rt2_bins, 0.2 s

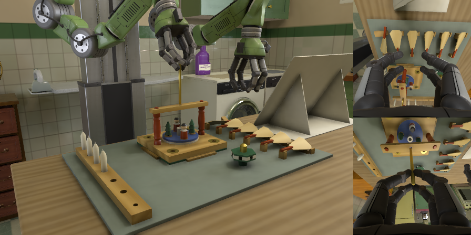R 456 -1 255, 42 3 -91, 0 100 3, 0, tips 18 -7 145, 18 9 146, -18 4 145, -18 -5 146. L 478 227 173, 0 -7 -100, 100 0 0, 38, tips 18 27 147, 18 -27 147, -18 -27 147, -18 27 147. Base. Camera 1112 -437 309, -82 52 -25, 54 84 -1

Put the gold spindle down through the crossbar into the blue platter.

0 128 128 124 128 128 128 255 128 128 128 128 128 128 128 128 128 128 128 128 128 128 128 128 128 128 178 128 128 128 128 128 128 128 128 128 128 128 128 128 128 128
